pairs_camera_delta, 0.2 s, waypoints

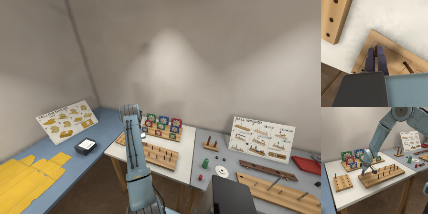R -214 311 983, -11 66 75, 94 -18 30, 6. Base. Camera 817, 0 -87 -50

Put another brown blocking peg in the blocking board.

position x=+0 y=+2 z=+1 grip=-6 | base forward=+0 left=+0 turn_left=+0.0
